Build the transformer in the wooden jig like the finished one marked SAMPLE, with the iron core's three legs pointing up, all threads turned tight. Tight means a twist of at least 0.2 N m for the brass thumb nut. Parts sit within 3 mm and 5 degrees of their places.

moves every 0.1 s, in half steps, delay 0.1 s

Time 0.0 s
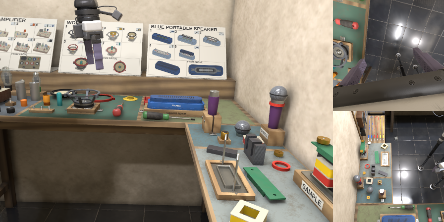C517 R448528453509599505545501411110e353481435

hold
B505500500
B516500500
B532500500
B547500500
B557500501
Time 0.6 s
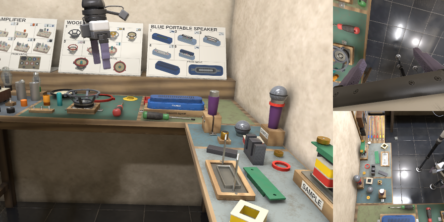C517 R455528455510599505545500411110e358481437

B561500501
B558500501
B549500500
B536500500
B519500500
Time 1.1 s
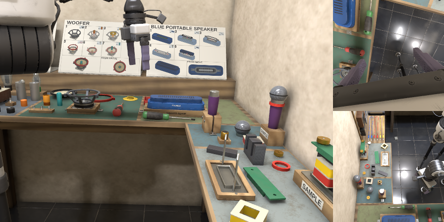C517 R482529465509599505545501411110e384481446

hold
hold
hold
hold
hold
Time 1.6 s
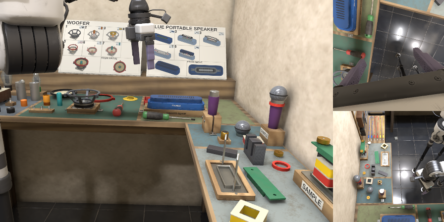C517 R484528466509599505546501411110e389481448

hold
R501500498500502500460
R516506493502510497460
R533512487504520493460
R546518481503530490500
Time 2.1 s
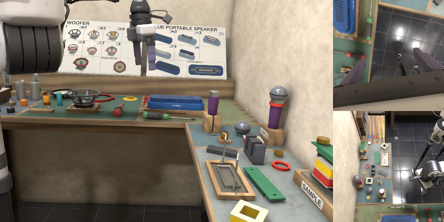C517 R486529465511599506542501409110e389481448

R553522477503536490500
R558522476503538488460
R558522476503538488464
R558522476502536485500
R559522474501538487500
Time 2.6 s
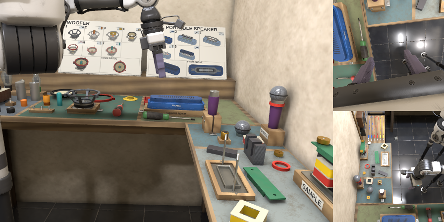C517 R499534459522598503512500401070e395488454

R557522473501538487500
R557522473501538487500
R556522472498538487500
R558520471496538486500
R557522473496536486500
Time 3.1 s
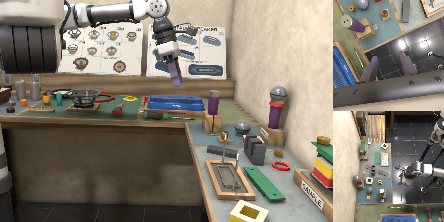C517 R514540452532595493478500402049e404498460

R556522472496536486500
R556522472495538488500
R555522469495538488500
R557522470494538490500
R554520471493538489500
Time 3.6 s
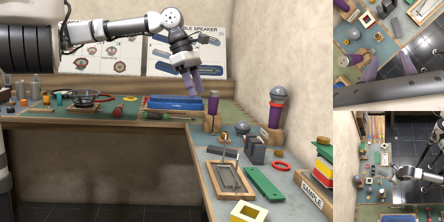C517 R528546445537590478448500415049e415508464

R554520471492538491500
R552522470492536491500
R553522468492538491500
R552522470490538490500
R551522472489538491500
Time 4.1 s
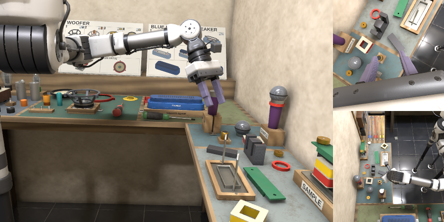C517 R541551437534585459423500436049e430518466

R551522472490536494500
R552520470490536494500
R549520471490538494500
R549522471490538494500
R549522471489538496500
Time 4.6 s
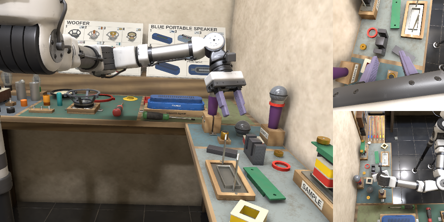C517 R554556430522578441406500465049e449525464

R548520473488536497500
R545518475489534498500
R538516478492528498500
R528514484494522499500
R515508490496512500500
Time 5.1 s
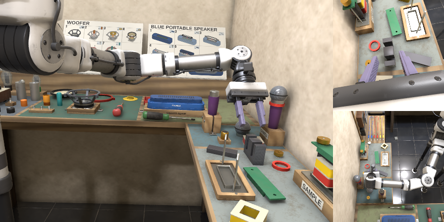C517 R565561423505572430400500494049e470528458

hold
hold
hold
hold
R499514486498502499500
R497530470
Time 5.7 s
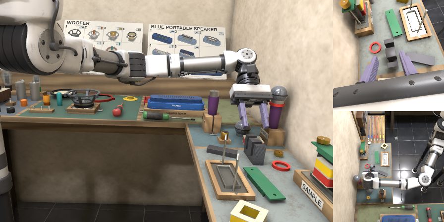C517 R566561423502571429400500497049e474528456

R495542465
R497540473499500497500
R497538485
R500534493
R499520497
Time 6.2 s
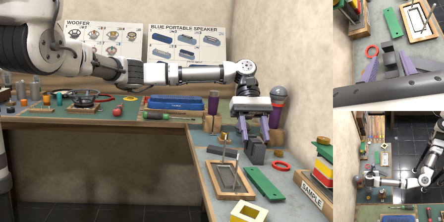C517 R565570416502570429400501498049e473534455

R500508500
hold
R500500500500500500460
R500500500500500500460
R500500500500500500460
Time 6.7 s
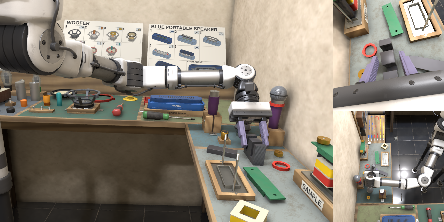C517 R565573416502570429400501498048e472535455

R500500500500500500460
hold
hold
R502500501500500500500
hold
hold
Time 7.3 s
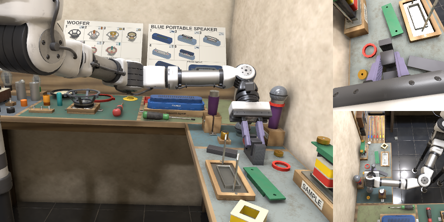C517 R565573416502570429400501498028e473535455

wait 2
R500466500
R499432497
R488402481
R470396464
R452408440
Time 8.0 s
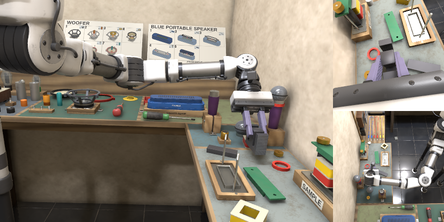C517 R564563415502570429400501498028e472531457

R441424426
R435436416499500502500
R435436416
R435440416
R438454420
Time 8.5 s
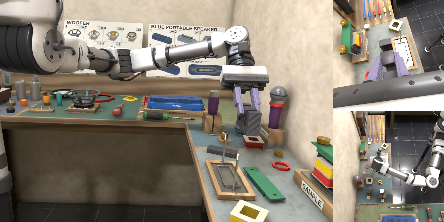C517 R550544397502571430400501498028e463526461

R455510442
R474568469499498502500
R492604491499498502500
R498604499
R500586500
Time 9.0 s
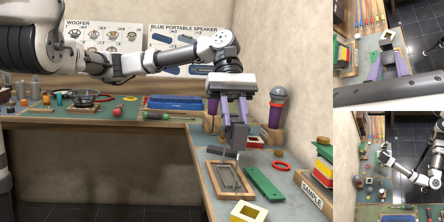C517 R540551385502571430400500497028e458532461

R499562502
R499530502
R499508502
hold
hold
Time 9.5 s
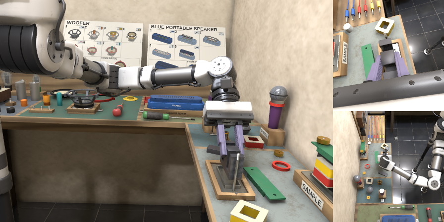C517 R540566385502571430400500497028e455539460

hold
hold
R498494499498500499500
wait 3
R498500503
R497504505499502502500
R496508507
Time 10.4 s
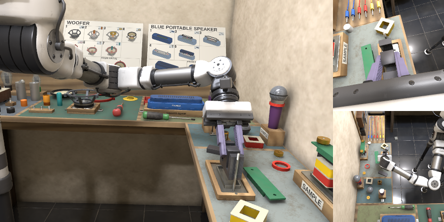C517 R540566385502571429400500497028e455539460

R495508504
R496508502
R497506501
R499506502
R499508502
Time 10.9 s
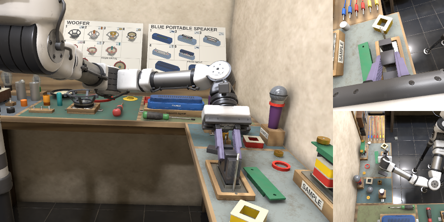C517 R539569385501571429400499498028e454540459

R499506502
R499506502
hold
hold
hold
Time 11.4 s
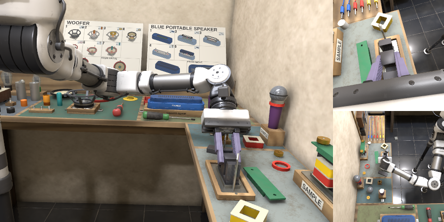C517 R539571385501571429400500498028e454542459

R500500500500500500512
hold
hold
hold
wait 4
R499468509
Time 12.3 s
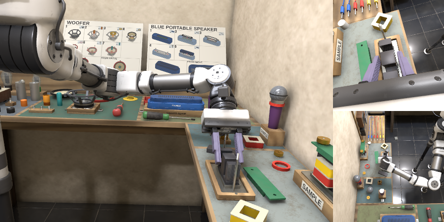C517 R540571385501571429400500498040e454542459

R500436521500498500523
R507412536500490500500
R512412546500480500500
R521436552500470500500
R524468551500464500500
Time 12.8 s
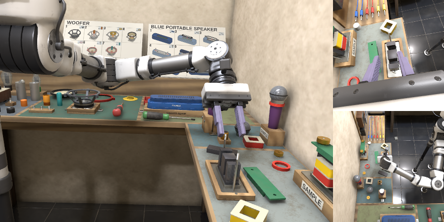C517 R541554393508571430401500489040e453534462

R526492547500462500500
R527500546500460500500e464492507
R527504546500460500500e465494505
R527506548500460500500e465494505
R527506546498460499500
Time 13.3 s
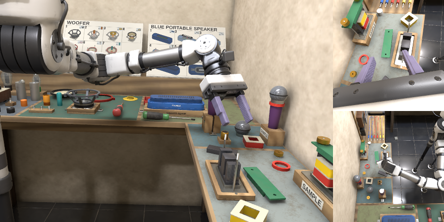C517 R548552405531571436410500456063e444531464

R527506546500460500500
R526504547500460500500
R526504547501460498500
R523506548501460498500
R523506548500460500500
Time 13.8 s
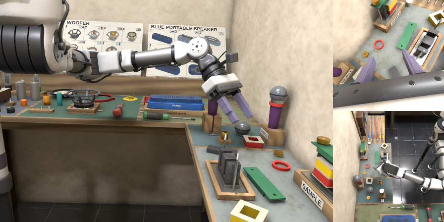C517 R555554416551571451431500428063e437529464

R525504549500460500500
R525504549500460500500
R523504548501460498500
R521506547500460500500
R520506549500460500500
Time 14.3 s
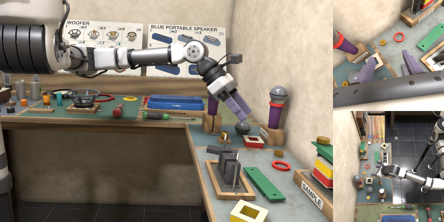C517 R561555429565571471460500409063e434526465

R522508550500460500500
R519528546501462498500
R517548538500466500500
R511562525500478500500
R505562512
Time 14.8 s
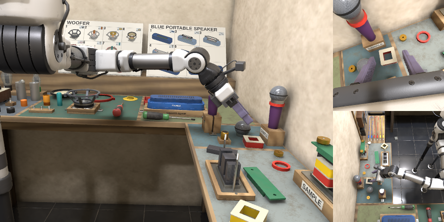C517 R566562440570571493490499400063e435526465

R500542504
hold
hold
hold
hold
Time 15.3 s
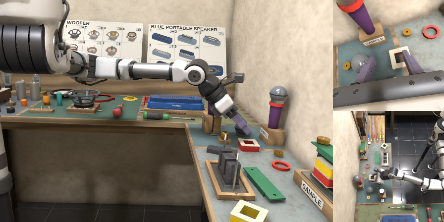C517 R566569441571570494492500400063e435531464

hold
R484500479500498500511
R469500459500494500500
R460500449500494500500
R466498455500494500500
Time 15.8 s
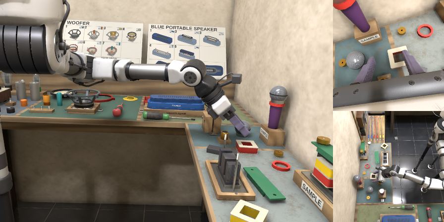C517 R562569436571570496495500400064e433532464

R478500474
hold
hold
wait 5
R501502498
hold
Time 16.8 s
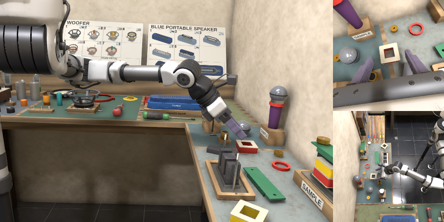C517 R558569431571571497497500400074e431534463

R500502500
hold
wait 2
R514514499
R526528499502500501500
R528538500
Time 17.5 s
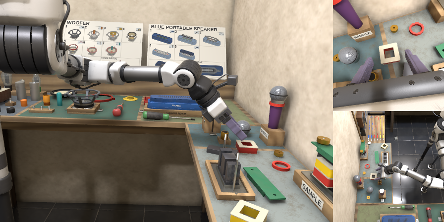C517 R559570431571570497497500400074e431534463

R519536499
R509532501
R504528500
R502518501
hold
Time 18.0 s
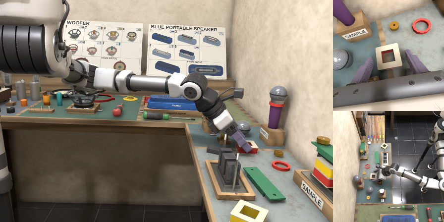C517 R564578431571571498497500400074e436539462

hold
R500498500500500500460
R500500500499500502460
R500500500500500500460
hold
R500500500500500500460
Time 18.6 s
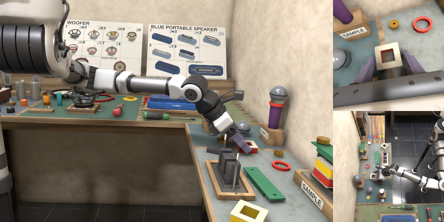C517 R564579431570571498497500400058e436539461

R500500500500500500490
R500500500500500500490
R500500500500500500490
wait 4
R498466499500502500500
R498432496500504500500
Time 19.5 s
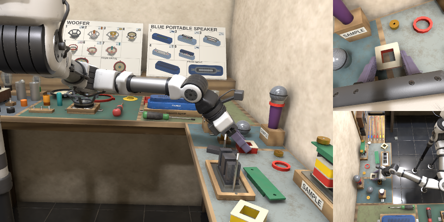C517 R564579431570571498497500400054e436539461

R493412484500516500500
R489420471500528500500
R485442461500536500500
R483464458500540500500
R481478457498542499500
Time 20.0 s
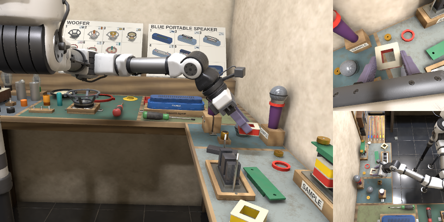C517 R561562426569571486480501402054e435527465

R480480456498542499500
R480480456498540499500
R480480456500540500500
R480480456500542500500
R479480457500542500500
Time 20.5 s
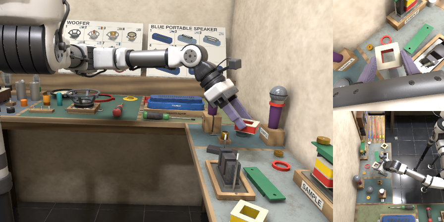C517 R556557415560571463447500415054e435525465

R479480457500542500500
R479480457500540500500
R479480457500540500500
R478480459500540500500
R478480459500542500500
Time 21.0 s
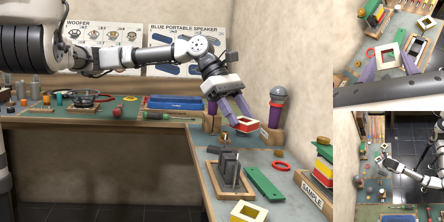C517 R550552404543571444420500440054e440526465

R475482460500542500500
R475480460500542500500
R476482461500540500500
R476484461499540502500
R476496461499540502500
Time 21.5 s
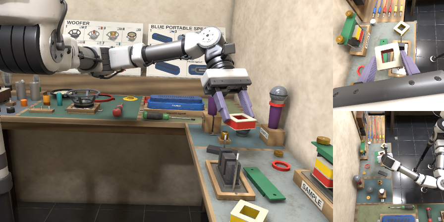C517 R544547394520571433404501472054e449526464

R480530467500534500500
R485566475500526500500
R491576488498514499500
R496564495500506500500
R498536499
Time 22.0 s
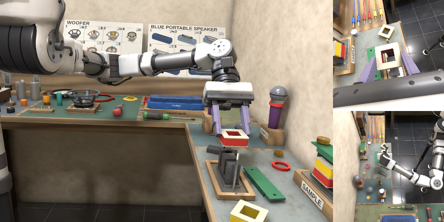C517 R540556387502571429400500498054e455531462

hold
hold
hold
R499504502
R500510504499500502500
R500512504
